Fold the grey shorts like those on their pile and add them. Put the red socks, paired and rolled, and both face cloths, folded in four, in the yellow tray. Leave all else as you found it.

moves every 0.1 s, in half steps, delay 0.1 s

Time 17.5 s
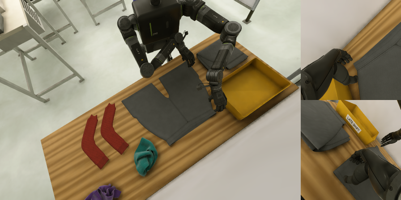C565 R542735434500600500578500437056t515511624i521582625m504583625r488583622l472585609e467700395 L572733335500600501465500594056t515489624i521418625m504418626r488417622l472415609e596673430

hold
hold
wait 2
L498496501
L498494501
hold
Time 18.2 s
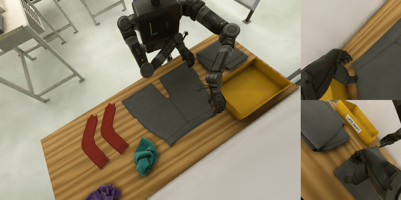C565 R542735434500600500578500437056t515511624i521582625m504583625r488583622l472585609e467700395 L573733335500600500465500594056t515489624i521418625m504418626r488417622l472415609e597673430

L496496501
hold
hold
R499504498500504500500e498512507 L498506501e499498498
R499512498500508500500e499524514 L498516501
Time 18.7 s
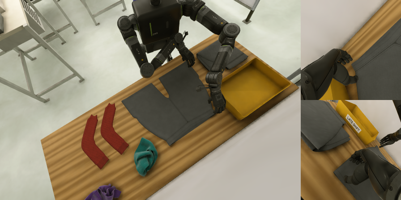C565 R542735434500600500577500437056t515511624i521582625m504583625r488583622l472585609e467701395 L572733335500600500465500594056t515489624i521418625m504418626r488417622l472415609e596672430

R500516500500510500500e499528517 L498520501
R500516500500510500500e499526517 L497520503
R502514499500508500500e499520514 L496518501
R502516499500508500500 L497520500
R502516499500510500500 L498518501
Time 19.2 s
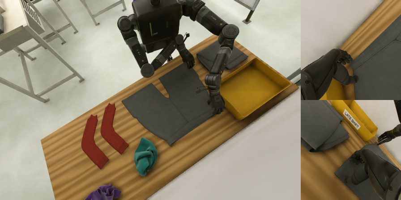C565 R543741433500600500571500430056t515511624i521582625m504583625r488583622l472585609e466707399 L572739335500600500465500594056t515489624i521418625m504418626r488417622l472415609e595675430

R500516500500510500500e499522517 L497520503
R502514499499508498500e497528521 L496520501
R500514500499508498500e496524520 L497516500
R499508498500506500500e499514511 L498508501
L498502501
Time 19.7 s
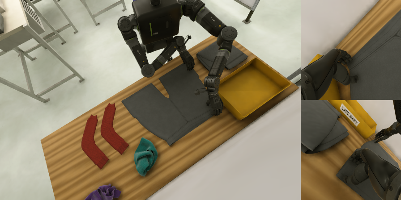C565 R544744432500600500565500424057t514511624i521582625m504582625r488583622l472585609e466712404 L572744335500600500465500594056t515489624i521418625m504418626r488417622l472415609e594677429

hold
Rt501501500 Lm500499499
Rt501503500i500497500m500498500r500497500l500496500 Lt500497500i500503500m500503500r500503500l500504500
Rt501505500i500495500m500495500r500495500l500494500 Lt500494500i500505500m500505500r500505500l500506500
R497504503i500495500r500495500l500494500 L498502501r500505500l500506500
Rt500505500i500495500m500496500r500495500l500494500 Lt500495500i500505500m500505500r500505500l500506500
Rt500505500i500495500m500496500r500495500l500494500 Lt500496500i500505500m500505500r500505500l500506500
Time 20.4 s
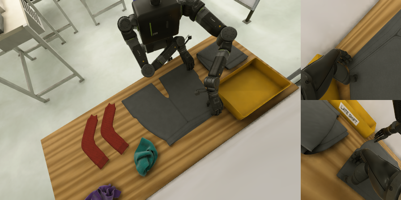C565 R544744432500600500565500424050t514513624i521577625m504579625r488577622l472578609e466713404 L572744335500600499465501594046t515484624i521422625m504423625r488423622l472423609e594678429

Rm500496500r500495500l500494500 Lt500496500i500505500m500505500r500505500l500506500
R497504500t501505500i500496500m500495500r500495500l500494500 Lt500496500i500505500m500505500r500505500l500505500
Rt501505500i500496500r500495500l500494500 Lt500496500i500505500m500505500r500505500l500505500
Rt501505500i500496500m500495500r500495500l501495500 Lt500496500i500505500m500505500r500505500l500505500
Rt501506500i500496500m500495500r500495500l501495500 Lt500496500i500505500m500505500r500505500l500505500
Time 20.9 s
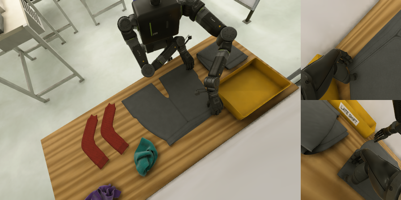C565 R544744432500600500565500424043t514516624i521571625m504576625r488570622l472569609e466712404 L572744335500600499465501594036t515480624i521428625m504429625r488430622l472430609e594678429

Ri500496500r500495500l500495500 L498502504t500495500i500505500m500505500r500505500l500505500
Rt501506500i500495500m500495500r500495500l500496500 Lt500495500i500505500m500505500r500505500l500505500
Rt501506500i500495500m500495500r500495500l500496500 Lt500495500i500506500m500505500r500505500l500505500
Rt501506500i500495500m500495500r500495500l500495500 Lt500495500i500506500m500505500r500505500l500505500
Rt501507500i500495500m500495500r500495500 Lt500495500i500506500m500505500r500505500l500505500
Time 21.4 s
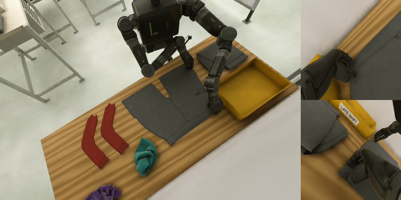C565 R544744432500600500565500424033t514520625i521565625m504570625r488562622l472562609e466712404 L572744335500600499465501594023t515474625i521434626m504436625r488438622l472438609e594678429

Rt501507500i500495500m500495500r500495500l500495500 Lt500495500i500506500m500505500r500505500l500505500
Rt501508500i500494500m500495500r500495500l500495500 Lt500494500i500507500m500505500r500505500l500505500
Rt501508500i500494500m500495500r500494500l500495500 Lt500494500i500507500m500505500r500505500l501505500
Rt501508500i500494500m500495500r500494500l500495500 Lt500494500i500508499m500505500r500505500l501505500
Rt501509500i500493500m500494500r500494500l500495500 Lt500493500i500508499m500505500r500505500l500505500
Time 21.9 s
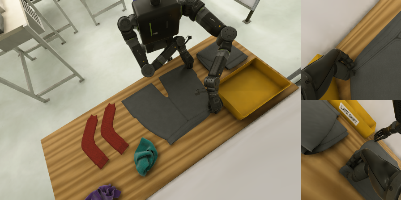C565 R544744432500600500565500424020t514527625i521558626m504564626r488554622l472554609e466712404 L572744335500600499465501594010t515467625i521442626m504443626r488446622l472446609e594678429

Rt501509499i500493499m500494499r500494500l501495500 Lt500493500i500508499m500506500r500506500l500504500
Rt501510499i500492498m500494499 Lt500491499i500507499m500506500r500505500
Rt500504499i500492498m500494500 Lt500496498i500507498m500506499
Rm500495500r500498499 Lt500489497m500503498
Rm500495500 Lt502477492i498512496m500505497
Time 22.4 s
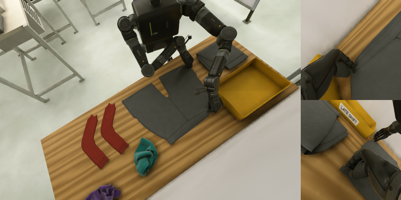C565 R544744432500600500565500424007t514532625i522551626m504556626r487548622l473549609e466712404 L572744335500600500465501594001t515465626i522449626m504449626r488453622l472451609e594678429

Rm500494499 Lt503466486i498516493m501507496
Ri500498499m500494499 Lt504463483i498519491m501508496
Rm500494499 Lt504465483
Rm501494499
Rt501507499i499497499m501499499
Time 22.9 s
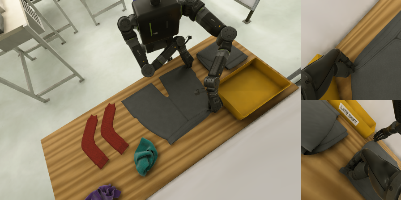C565 R544744432500600500565500424004t514531625i521548625m503552626r487547622l473549609e466712404 L572744335500600500465500594000t515461625i520449626m504451625r488453622l472451609e594678429

Rt502519495i499491497m501496498
Rt503530489i498486494m501493496
Rt504535484i497481491m501491495
Ri497481491
R497506503t504534485m500490495
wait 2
R494486500502500499500 L498490501
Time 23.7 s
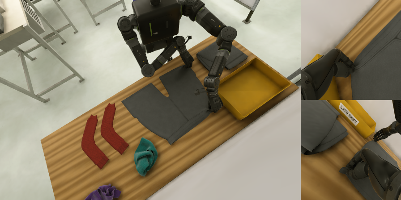C565 R544744432500600500565500424002t515534625i521549625m505552626r487547622l473549609e466712404 L572744335500600500465500594000t515460625i520449626m504451625r488453622l472451609e594678429

R492468499503500497500 L497478500502500499500
R490456498503500495500 L496470498502500496500
R487452498503500495500e494484484 L493466498
R486452496503498495500e495472475 L492466497500500497500
R485454495505500493500e494462468 L492470497502500496500
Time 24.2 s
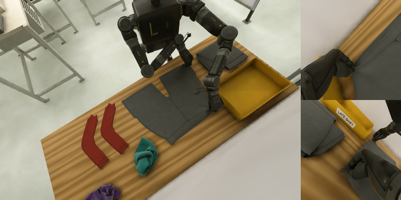C565 R542735431504600503565500424002t515534625i521549625m504552626r487547622l473549609e465709400 L571738335502600501465500594000t514459625i520448626m504450625r488453622l472451609e594674428

R482456491506500495500e490458464 L492470497
R481456490508500494500e484460466 L490470495499500496500
R478458490508500491500e475474474 L488470495500500494500
R477460488508500491500e468484480 L485470495502500493500
R473462486508500491500e462478477 L484472493503500492500
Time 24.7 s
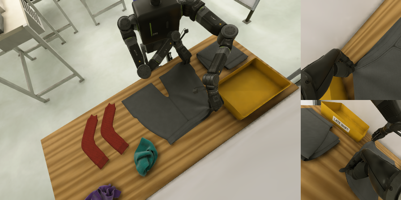C565 R538724429511599509565500424002t515534625i521549625m504552626r487547622l473549609e459700392 L569731333506600502465500594000t514459624i520448626m504450625r488453622l472451609e592670426

R471462485508500491500e458470473 L484474493503500492500
R470466483508500491500e455478475 L482474491502500493500
R470468483508500491500e452490483 L484474490502500493500
R467470483509500492500 L481478490502500493500
R466470482509500492500 L480476488502500493500
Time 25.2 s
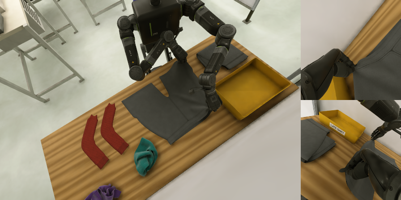C565 R530713424520596517565500424002t514534625i521549625m504552626r487547622l473549609e447696387 L565724331513599505465500594000t514459624i520448626m504450625r488453622l472451609e586667422

R465474480508500491500 L478478490502500493500
R465474480508500491500 L478478490502500493500
R465476480506500492500 L480482488502500493500
R466478482506500492500 L480482488502500496500
R478488490 L488488495500500497500
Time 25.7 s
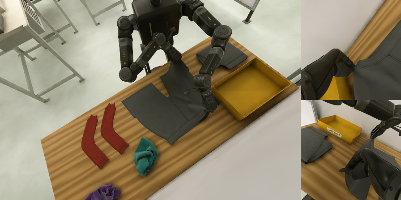C565 R522707419527593523565499424002t514534625i521549625m504552626r487547622l473549609e431696386 L560720328519598507465500594000t514458624i520448626m504450625r488453622l472451609e579664417

hold
R501498502
L501498502
hold
hold
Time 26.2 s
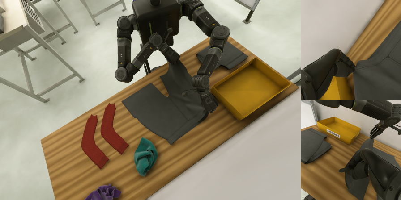C565 R520707417529593524565500424002t514534625i521549625m504552626r487547622l473549609e429696386 L559719327519598507465500594000t514458624i520448626m504450625r488453622l472451609e578664417

B500499500
B502492500
B506480500
B509468500
R488498495 B512457500
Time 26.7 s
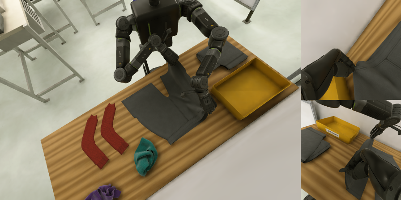C565 R511707412528593524565500424002t514534625i521549625m504552626r487547622l473549609e422696382 L551719322519598507465500594000t514458624i520448626m504450625r488453622l472451609e570664413

B514449500
B516444500
B516441500
B516441500
B516444500
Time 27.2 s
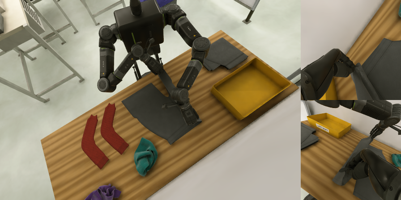C565 R486707396529593524565500424002t514534625i521549625m504552626r487547622l473549609e395695365 L525719306519598507465500594000t514458624i520448626m504450625r488453622l472451609e544664396

B514450500
B511458500
B508469500
B506480500
hold
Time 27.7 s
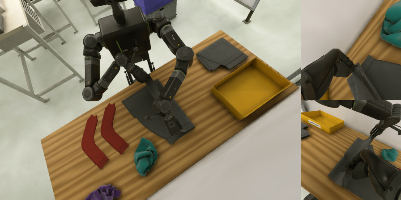C565 R467706385529593524565499424002t514534625i521549625m504552626r487547622l473549609e377695354 L506719295520598507465500594000t514458624i520448626m504450625r488453622l472451609e526664385

hold
hold
hold
hold
hold
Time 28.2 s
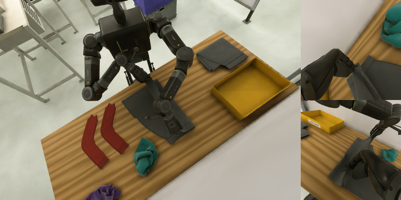C565 R468706385529593524565500424002t514534625i521549625m504552626r487547622l473549609e377695354 L507719295519598507465500594000t514458624i520448626m504450625r488453622l472451609e526664385

hold
hold
hold
hold
hold
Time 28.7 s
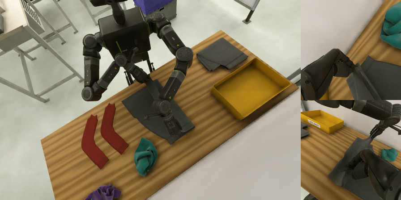C565 R467707385529593524565500424002t514534625i521549625m504552626r487547622l473549609e377695354 L507719295519598507465500594000t514458624i520448626m504450625r488453622l472451609e525664385

hold
R484498490502502499500 L494502500500502497500
R468500480503502495500 L490506498498502494500
R459502477505502493500 L486508496496502493500
R461502478505502493500 L486508496498502494500
R462504477506504495500 L489510496498502494500
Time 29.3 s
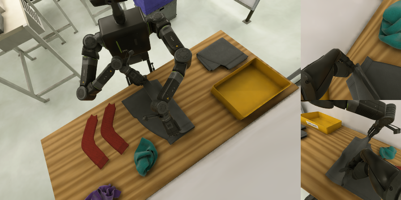C565 R459707380534590527564499423002t514534625i521549625m504552626r487547622l473549609e363697357 L504721293524597505467503594000t514458624i520448626m504450625r488453622l472451609e523665384

R464506476506504495500 L492510497498502494500
R465508477506502495500 L493510498499502493500
R465508477505502493500 L492510497499502493500
R463510479505504493500 L490510498498502494500
R462510480505504493500 L492510499496502493500
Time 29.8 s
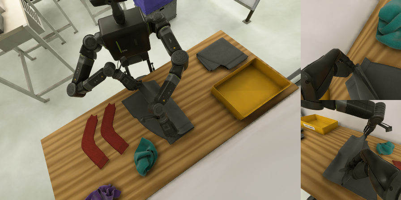C565 R450709373539587530562500421002t514534625i521549625m504552626r487547622l473549609e343696365 L502724292529595503468506595000t514458624i520448626m504450625r488453622l472451609e519667382

R463512481505504493500 L493510498496502493500
R465512480505504493500 L493510498498502494500
R465514480505502493500 L493510498498502494500
R465514477505502493500 L494512500498502494500
R466516479506504492500 L494512500499502493500
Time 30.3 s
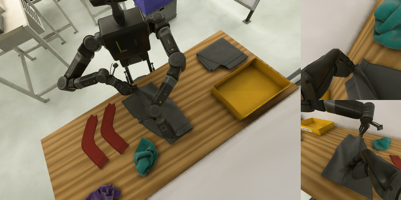C565 R440713368545583533559500420002t514534625i521549625m504553626r487547622l473549609e327692377 L500728291535593501471510595000t514458624i520448626m504450625r488453622l472451609e516669381

R468516480506504492500 L494512500499502493500
R466520482506504492500 L494512500498502494500
R470522483506504492500 L496512498498502494500
R471526485506504492500 L496512498499502493500
R471528485506504492500 L497514500499502493500
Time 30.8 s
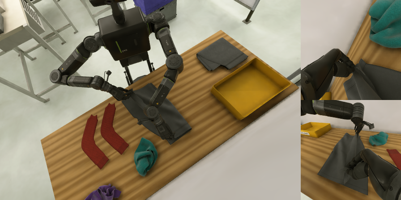C565 R432719362553577536556500417002t514534625i521549625m504553626r487547622l473549609e317686387 L498731290541591499473513596000t514458624i520448626m504450625r488453622l472451609e512672381

R471530485505504490500 L497514500499502493500
R474530485505504490500 L497512500499502493500
R476532487506504492500 L497512500499502493500
R477532488506502492500 L497514500496502493500
R477534488505502493500 L497516500498502494500
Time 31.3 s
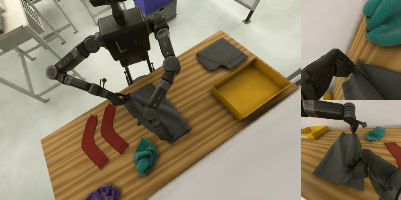C565 R424729357561569539554500416002t514534625i521549625m504554627r487547622l473549609e312682392 L497736289548588497476516596000t514458624i520448626m504450625r488453622l472451609e508674380

R477534488505504493500 L497514500499502493500
R479534491505504493500 L497514500499502493500
R481534493505502493500 L498514501499502493500
R489522496
R496506501502500499500 L501502502
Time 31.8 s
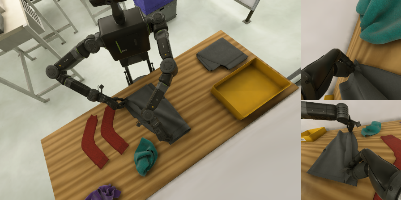C565 R420737354566564539551500414002t514534625i521549625m504554627r487547622l473549609e312683394 L496739289552585497478517596000t514458624i520448626m504450625r488453622l472451609e505677380

hold
hold
hold
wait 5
R504496505505500493500 L504496502500498494500
R504494505510500487500 L501496502501498489500
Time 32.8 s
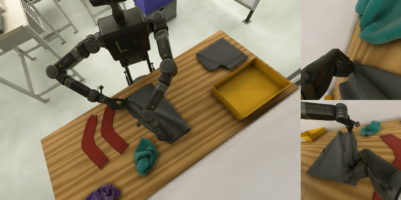C565 R420737354567562540551500414002t514534625i521549625m505554627r487547622l473549609e312683395 L497740289553584497478517596000t514458624i520448626m504450625r488453622l472451609e503678380

R502492506510498484500 L498498501502498487500e470516499
R502490506511498482500 L501498502504498486500
R505490506511498482500e502522512 L501498502502498487500
R504492505511500482500e503522510 L501496502501498486500e469516500
R504490505511500482500 L501496502501498486500
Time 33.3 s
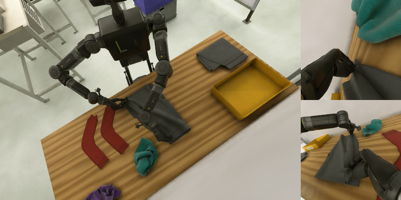C565 R420734355577545545551500414002t514534625i521549625m504554627r487547622l473549609e312689398 L496739289564576501478518596000t515458624i520448626m504450625r488453622l472451609e496681380

R504490505510498481500 L501498502502498487500
R505492506510498481500 L500498500504498486500
R502492506510500484500e508538522 L501498502502498487500
R501494504507500489500 L500496503501498492500
hold
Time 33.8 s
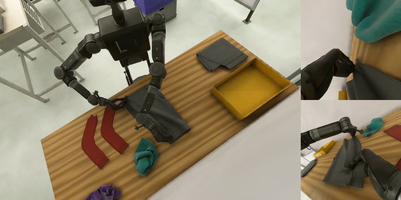C565 R421733355582531548551500414002t514535625i521549625m504554627r487547622l473549609e314697402 L496739289572570504478517596000t515458624i520448626m504450625r488453622l472451609e487684380

R503496503
hold
Ri498482491 Lt504469485i499520491
Rt504523491i499492496m500495496r499507501l498507501 Lt503480491i500511495m500500498r499493501l498494501
Rt502499498i500511501m499511499r499516502l497516502 Lt501505499i501491500m500490500r499480502l496482502
Rt501480501i500525501m500522499r498530501l499528501 Lt500525501i500476500m500478501r499472500l499472501
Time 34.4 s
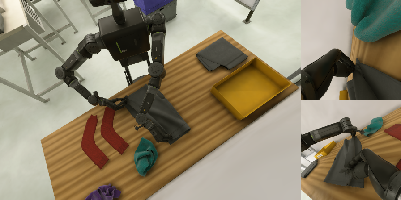C565 R421733355582531549551500414007t514536623i521555626m504560626r486558623l470559611e314697402 L496739289572570504478517596001t515459623i522443626m504444625r487440623l469439611e487684380

Rt501475501i500527500m500518499r501522500 Lt500528501i499477500m500474501r500473500
Ri500520499m500514499 Lt500525500i499484499r501486498
Rt500493499m500507499r502507499l502508498 Lt500510499i500492499r501494499l502493498
hold
Rr500504499
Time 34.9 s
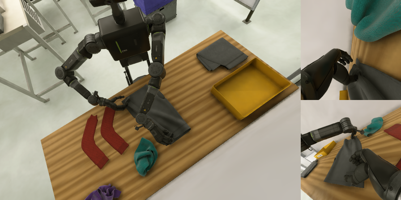C565 R421733355582531549551500414051t515514624i521579625m504579625r488579622l472581609e314697402 L496739289572570504478517596050t515486624i521421625m504421626r487420622l472420609e487684380

Lt500499500
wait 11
L503498503
R504498505 L504498505
hold
R505498503
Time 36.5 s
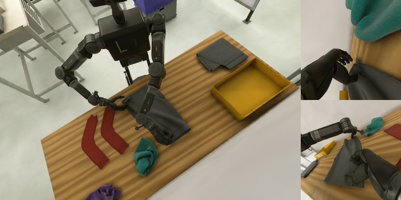C565 R421733356582531549551500414051t515514624i521580625m504580625r488580621l473582609e314697402 L497739289572570504478518596050t515485624i521421625m504421626r487420622l472418609e488684380

hold
R501498502
R498496501498500501500 L503496503
R497478500493500511500 L501484507499502508500e534498500
R495460497488498520500 L502470512500502516500e565494502
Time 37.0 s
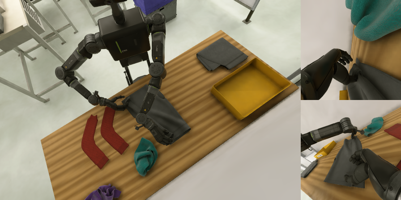C565 R421732355581532548551500414051t515514624i521580625m504580625r488580621l473582609e313695401 L496739289571570504478517596050t515485624i521421625m504421626r487420622l472418609e491683380

R496452495485498526500 L505460515497502518500
R497454497484500527500 L503462516497502518500
R499460498482500526500 L502462514498504520500
R500466500484500524500 L501466517498504520500
R504470502485500526500 L501468517498502520500
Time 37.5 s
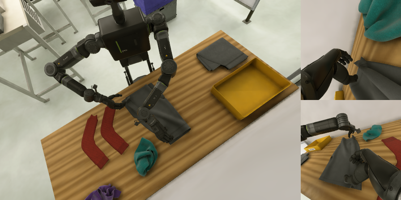C565 R419722354571557543552500415051t515514624i521580625m504580625r488580621l473582609e309677396 L496730292558581500478515596050t515485624i521420625m504421626r487420622l472418609e509679381

R507474502485500526500 L501470517498500520500
R507476499484500527500 L500472516500500518500
R507476499484500527500 L500476516501500520500
R509476498485500526500 L501476517501500520500
R510478499484500524500 L501476517500500518500
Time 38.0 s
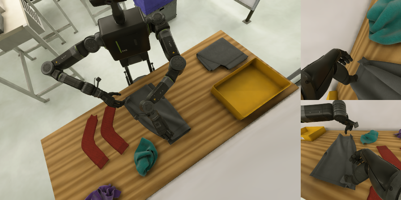C565 R420717353554578533552500414051t515514624i521580625m504580625r488580621l473582609e311676392 L495723296542591499477512597050t515485624i521420625m504421626r487420622l472418609e519677384

R510480499482500526500 L500476518500498518500
R510482499484500527500 L500476518500498521500
R513482500485500526500 L500478518500500521500
R514484498484500527500 L498480520501500520500
R516486500484500527500 L498482520500500518500e525494510
